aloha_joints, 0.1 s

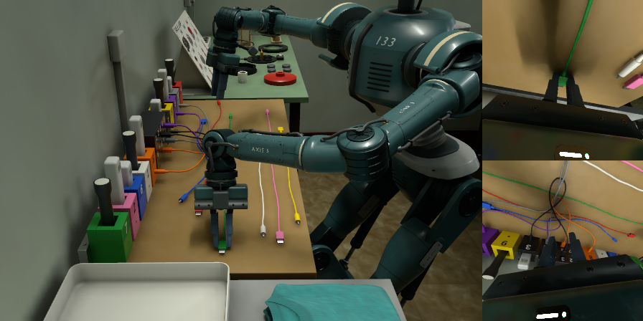R joints 83 76 -71 123 87 -91 38, 401 -317 181, 21 3 -98, -15 99 -1, 26. L joints 74 20 -86 72 59 -94 122, 558 157 15, 13 32 -94, -93 37 0, 16. Torso joints 315. Base. Camera 835 1015 638, -32 -84 -43, -93 36 -2
[1.288, 0.347, -1.508, 1.263, 1.029, -1.643, 2.122, 0.14, 1.452, 1.329, -1.246, 2.149, 1.523, -1.594, 0.658, 0.23, 0.315, 0.000, 0.000, 0.000]

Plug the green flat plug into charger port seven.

[1.293, 0.351, -1.503, 1.271, 1.030, -1.647, 2.124, 0.00, 1.453, 1.327, -1.246, 2.148, 1.524, -1.595, 0.658, 0.23, 0.314, 0.000, 0.000, 0.000]
